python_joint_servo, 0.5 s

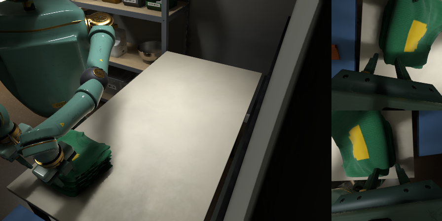R joints 103 32 -109 105 -102 72 6, 449 -82 125, -5 23 -97, 68 -70 -20, 47. L joints 82 -10 -62 34 110 -134 -49, 557 14 126, -22 8 -97, -64 74 20, 46. Torso joints 319. Base. Camera 1088 148 763, -72 27 -63, 35 94 1
right.servo_j([1.792, 0.557, -1.907, 1.829, -1.785, 1.257, 0.102])
right.gripper.move(0.047)
left.servo_j([1.430, -0.175, -1.082, 0.595, 1.927, -2.338, -0.848])
left.gripper.move(0.046)
torso.move(0.319)
base.move(0.000, 0.000, 0.000)

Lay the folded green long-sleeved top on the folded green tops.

right.servo_j([1.893, 0.539, -1.914, 1.890, -1.836, 1.328, 0.175])
right.gripper.move(0.050)
left.servo_j([1.433, -0.073, -1.057, 0.823, 2.013, -2.377, -0.710])
left.gripper.move(0.054)
